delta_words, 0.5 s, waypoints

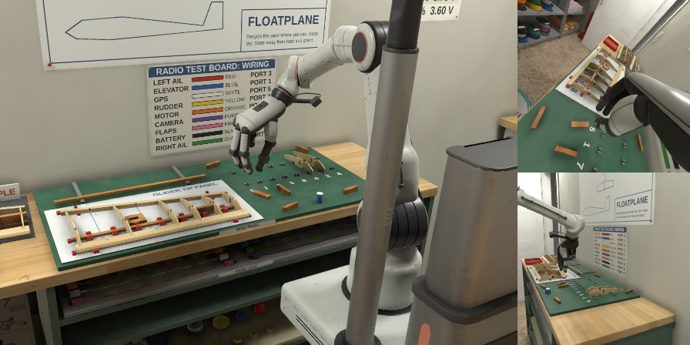R 9 570 1365, -5 100 -4, -89 -6 -46, 15, tips 21 48 177, 34 84 178, 9 84 178, -14 59 91, -31 56 84. Camera 669, 2 40 92, 100 -4 0

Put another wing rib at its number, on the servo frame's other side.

R right 108 down 2 away 152 tipaway 1 ccw 1 open 1t500500500i500500500m500500500r500498503l500500500
